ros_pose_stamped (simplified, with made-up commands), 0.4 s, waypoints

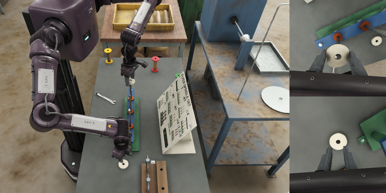R 394 -336 73, -2 1 -100, 18 98 0, 24. L 315 41 237, -1 0 -100, -20 -98 0, 48. Base. Camera 642 -888 1124, -18 68 -72, 96 27 2
right_pose: {position: {x: 0.3944, y: -0.3364, z: 0.0732}, orientation: {x: -0.088, y: -0.996, z: -0.002, w: 0.009}}
right_gripper: {position: 0.0235}
left_pose: {position: {x: 0.3151, y: 0.0411, z: 0.2371}, orientation: {x: 0.995, y: -0.102, z: -0.003, w: 0.000}}
left_gripper: {position: 0.0480}
base: {forward: 0.0000, left: 0.0000, turn_left: 0.000}

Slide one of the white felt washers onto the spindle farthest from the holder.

left_pose: {position: {x: 0.3118, y: 0.0426, z: 0.1828}, orientation: {x: 0.970, y: -0.100, z: 0.219, w: 0.020}}
